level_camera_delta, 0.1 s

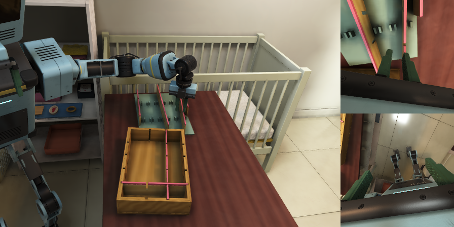R -393 367 534, 0 100 0, -75 0 -66, 110. L 96 670 983, 0 100 -2, 98 0 -20, 22. Base. Camera 772, 4 58 81, 100 -7 0

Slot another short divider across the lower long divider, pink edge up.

R500500500 L508504543501482500500 B500500500
